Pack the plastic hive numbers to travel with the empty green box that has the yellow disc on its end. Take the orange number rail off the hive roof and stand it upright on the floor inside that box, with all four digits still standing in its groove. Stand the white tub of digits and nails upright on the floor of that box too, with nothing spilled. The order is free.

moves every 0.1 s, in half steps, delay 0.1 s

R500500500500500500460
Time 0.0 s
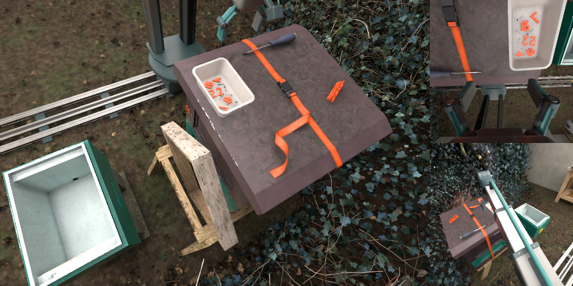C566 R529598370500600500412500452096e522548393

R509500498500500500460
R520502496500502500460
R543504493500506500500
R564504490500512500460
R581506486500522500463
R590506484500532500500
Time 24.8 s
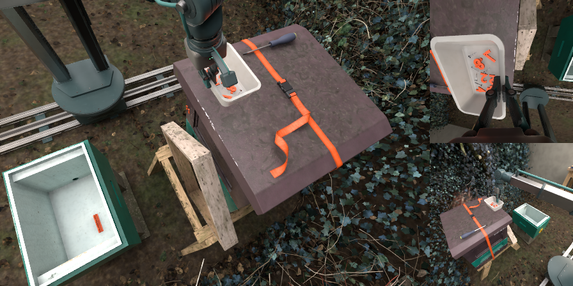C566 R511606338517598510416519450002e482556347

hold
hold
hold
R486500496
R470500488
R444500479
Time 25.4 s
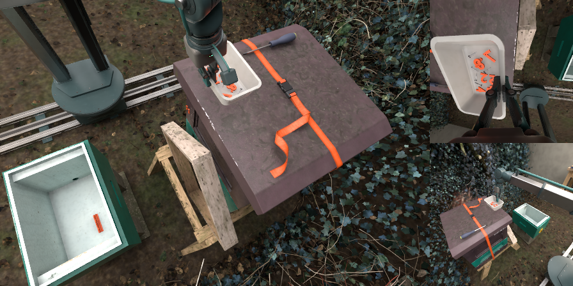C566 R510605337517598510416519450002e482555347

R422502471500498500500
R400504463500490500500
R382510456500482500500
R370518451500472500500
R364526450500466500500
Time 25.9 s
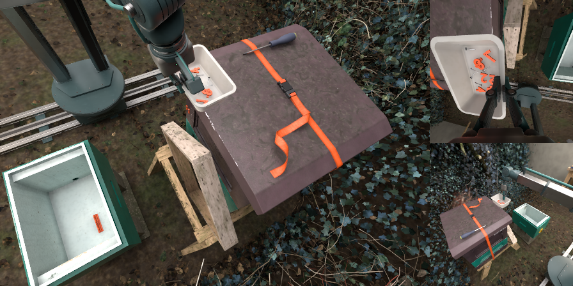C566 R492606330517598511419520445002e467555342

R364534450501460502500
R367542451500456503500
R370552451498454501500
R371560452498452501500
R375570454500454500500
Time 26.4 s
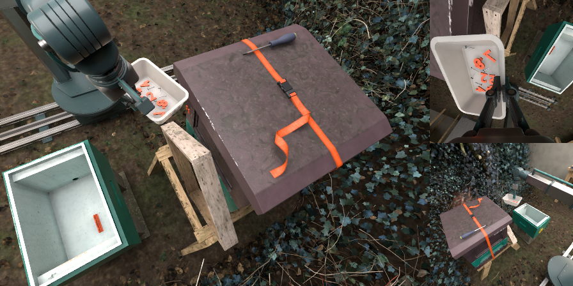C566 R465614321512598515439520424002e445562332

R379576456500454500500
R386584458500454500500
R389590459500454500500
R393596460498454501500
R396600461500454503500
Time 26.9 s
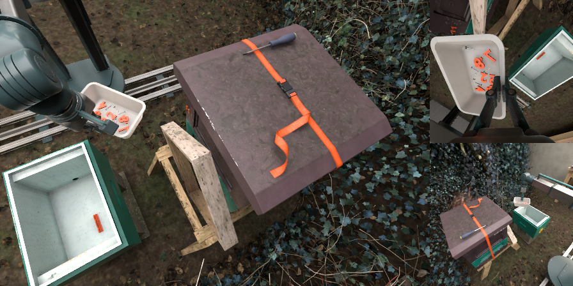C566 R440631312507598519467520408002e425576323

R397600462498452501500
R397600462500452500500
R397600462500452500500
R396600461500454500500
R396600461498454501500
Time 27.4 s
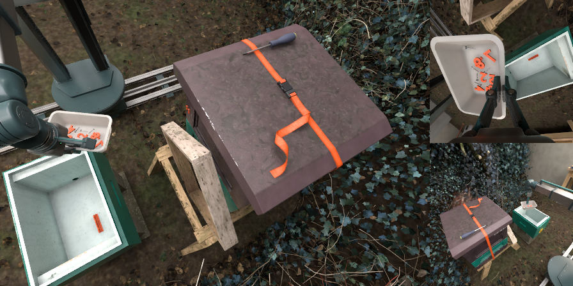C566 R419651304501598520499520402002e410594316

R397600462498454501500
R397602462498454501500
R400604463498454501500
R403606463500456500500
R407610465501460502500
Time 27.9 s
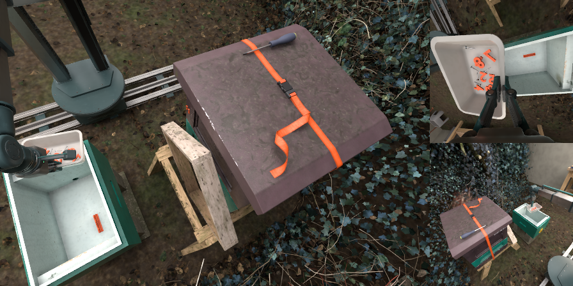C566 R398672296494598518530519407002e395612310

R414614467500468500500
R422616471498478501500
R438610478498488501500
R456600484
R471580490
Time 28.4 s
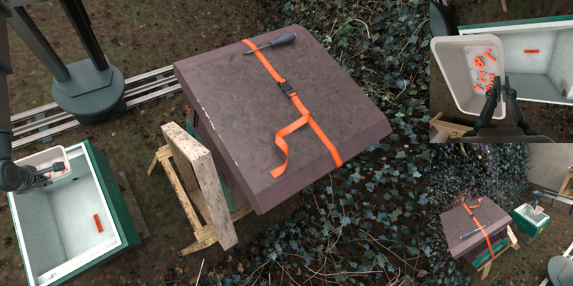C566 R382696290491598517547520414002e382632304

R485560494
R493536498
hold
hold
hold
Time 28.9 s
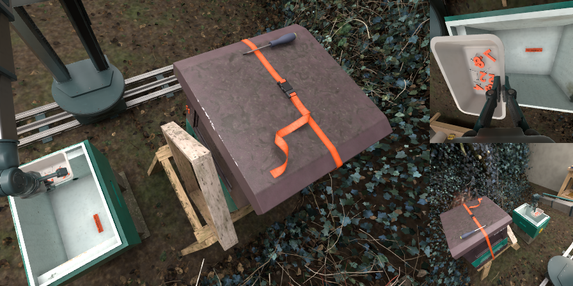C566 R379706289490598517547520414002e379643303

hold
R500512500
R500528500
R502552499
R502572499
R500596497
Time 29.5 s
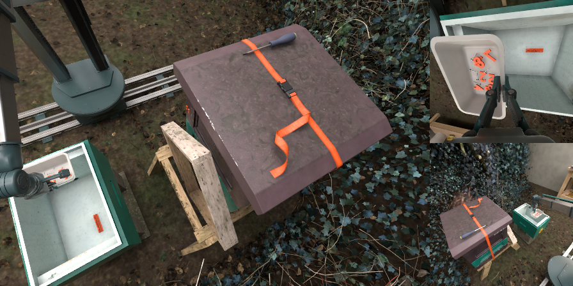C566 R379711289490598517547520414002e379646303

R500616497500498500500
R500628497
R499636498
R500638500
R500638500
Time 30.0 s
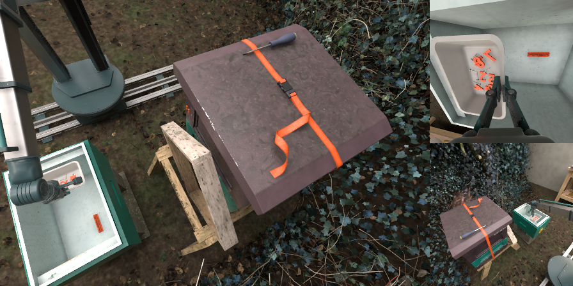C566 R379735289490598517548520414002e380667301

R500638500
R500638500
R500638500
R500634500
R500620500
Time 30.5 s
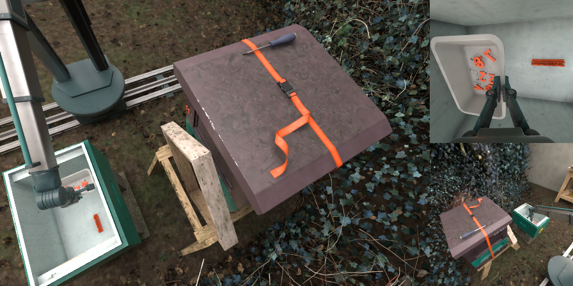C566 R379764288490598517548520414002e380693300

R500604500
R500582500
R500560500
R500544500
R500530500
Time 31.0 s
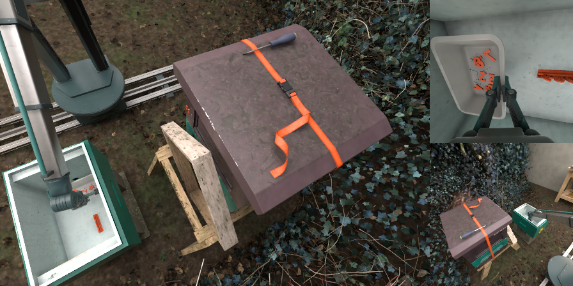C566 R379783288490598517548520414002e380712299

R500518500
hold
hold
hold
R500500500500500500538
hold
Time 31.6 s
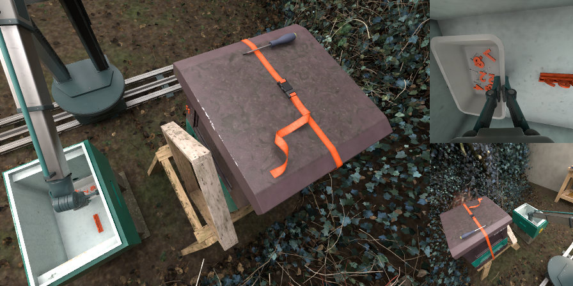C566 R379786289490598517548520414002e380715299

hold
hold
hold
hold
R500498500
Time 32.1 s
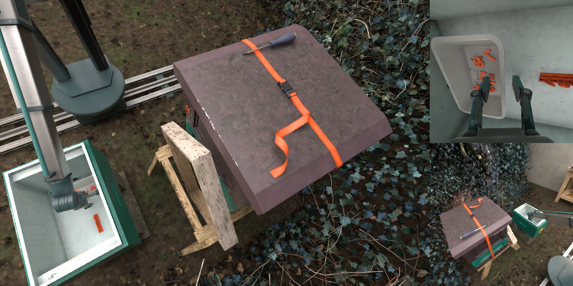C566 R379786289490598517548520414044e380715299

R500488497
R503472495
R504448492
R505424491
R504398492
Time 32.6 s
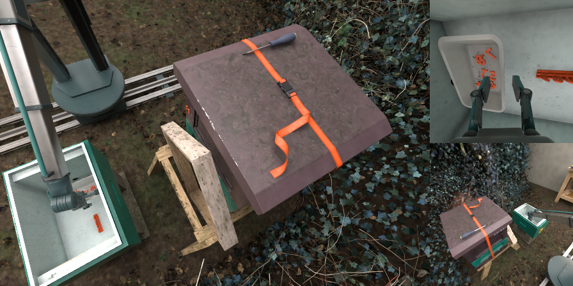C566 R380781288490598517548519414044e380712298

R503380495
R503366497
R501362502500500500540
R500358500500500500540
R500358500500500500540
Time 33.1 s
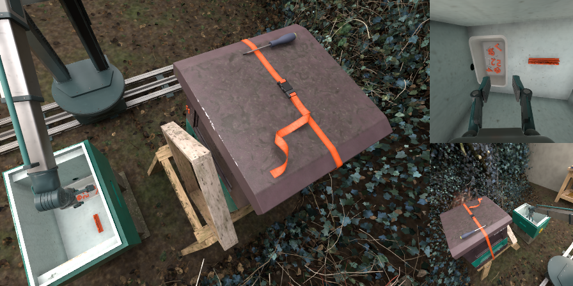C566 R380755287490598517548519414045e381690298

R500358500502500499540
R500358500502500499537
R500358500
R500364500
R500378500
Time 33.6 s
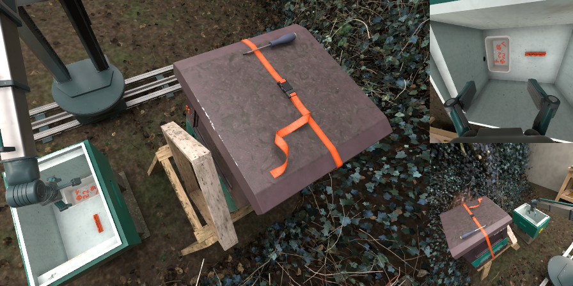C566 R380726287491598517548519414096e380664300

R500394500
R500418500
R500440500
R500466500
hold
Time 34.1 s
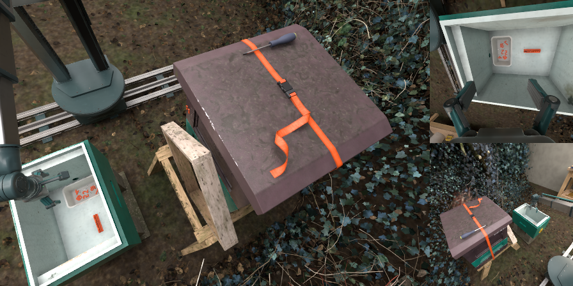C566 R380707287491598517548519414096e380645301

hold
hold
hold
hold
hold
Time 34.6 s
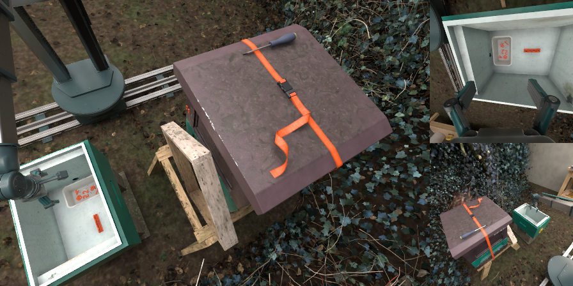C566 R380706287491598517548519414096e380643300

hold
hold
hold
hold
hold
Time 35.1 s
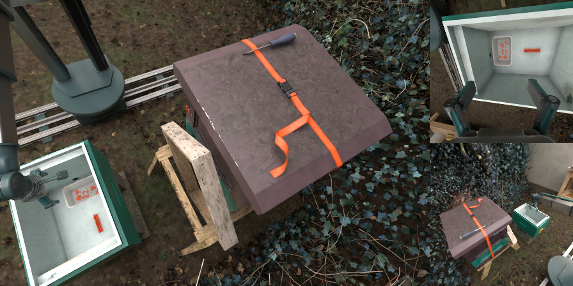C566 R380706287491598517548519414096e380643300

done
